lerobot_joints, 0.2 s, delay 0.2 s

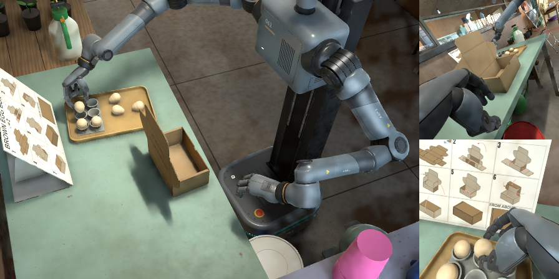R joints 67 58 -84 60 108 -26 33, 756 -331 867, 8 51 -86, 96 -26 -6, 17, tips 17 23 124, 26 69 125, 6 45 63, -14 43 56. L joints -23 49 20 123 102 -68 -44, 408 315 892, 6 -38 -92, -62 71 -33, 31, tips 17 -23 124, 26 -71 125, 6 -70 124, -15 -71 121. Torso joints 645. Base. Camera 962 914 2080, -35 -54 -76, -87 49 4
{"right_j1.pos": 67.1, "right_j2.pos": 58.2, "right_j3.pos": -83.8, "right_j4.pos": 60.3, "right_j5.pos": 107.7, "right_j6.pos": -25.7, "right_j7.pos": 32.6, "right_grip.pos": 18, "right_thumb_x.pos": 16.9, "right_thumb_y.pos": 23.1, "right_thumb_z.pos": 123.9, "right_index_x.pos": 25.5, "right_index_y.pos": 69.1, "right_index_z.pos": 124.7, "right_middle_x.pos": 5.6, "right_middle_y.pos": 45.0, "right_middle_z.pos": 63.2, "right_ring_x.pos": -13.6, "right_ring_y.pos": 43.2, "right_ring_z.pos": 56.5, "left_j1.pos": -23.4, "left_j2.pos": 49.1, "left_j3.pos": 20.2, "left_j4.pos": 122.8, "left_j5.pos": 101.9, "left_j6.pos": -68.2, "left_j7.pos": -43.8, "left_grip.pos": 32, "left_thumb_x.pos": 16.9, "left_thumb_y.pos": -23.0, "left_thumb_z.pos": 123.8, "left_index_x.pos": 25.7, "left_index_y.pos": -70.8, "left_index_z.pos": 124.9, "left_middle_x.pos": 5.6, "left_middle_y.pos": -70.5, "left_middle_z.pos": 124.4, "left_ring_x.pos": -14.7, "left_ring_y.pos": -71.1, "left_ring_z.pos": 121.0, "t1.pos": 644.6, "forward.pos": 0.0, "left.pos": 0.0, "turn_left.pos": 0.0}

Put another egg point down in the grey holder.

{"right_j1.pos": 63.6, "right_j2.pos": 54.0, "right_j3.pos": -81.0, "right_j4.pos": 54.8, "right_j5.pos": 108.6, "right_j6.pos": -25.0, "right_j7.pos": 28.1, "right_grip.pos": 2, "right_thumb_x.pos": 18.8, "right_thumb_y.pos": 33.3, "right_thumb_z.pos": 122.2, "right_index_x.pos": 24.6, "right_index_y.pos": 59.6, "right_index_z.pos": 122.5, "right_middle_x.pos": 5.6, "right_middle_y.pos": 44.6, "right_middle_z.pos": 63.4, "right_ring_x.pos": -13.5, "right_ring_y.pos": 43.3, "right_ring_z.pos": 56.5, "left_j1.pos": -23.4, "left_j2.pos": 49.1, "left_j3.pos": 20.1, "left_j4.pos": 122.7, "left_j5.pos": 101.9, "left_j6.pos": -68.2, "left_j7.pos": -43.9, "left_grip.pos": 32, "left_thumb_x.pos": 17.0, "left_thumb_y.pos": -23.5, "left_thumb_z.pos": 123.0, "left_index_x.pos": 25.6, "left_index_y.pos": -70.9, "left_index_z.pos": 124.9, "left_middle_x.pos": 5.6, "left_middle_y.pos": -70.5, "left_middle_z.pos": 124.4, "left_ring_x.pos": -14.5, "left_ring_y.pos": -71.4, "left_ring_z.pos": 121.2, "t1.pos": 644.8, "forward.pos": 0.0, "left.pos": 0.0, "turn_left.pos": 0.0}
